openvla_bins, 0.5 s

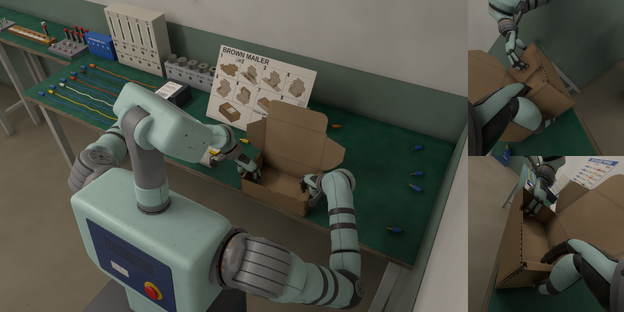R 243 127 1278, 1 64 77, -40 -70 59, 35, tips 10 16 104, 18 59 104, 4 70 105. L 52 87 1372, 6 71 70, -94 -19 27, 3, tips 12 -32 102, 19 -47 103, 4 -50 103. Base. Camera 1037, -5 -72 -70

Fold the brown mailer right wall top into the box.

129 143 134 99 100 74 31 128 137 126 128 121 127 128 123 128 128 128 128 128 128 128 0 128 128 128 128 128 128 128 128 128 128 128 128
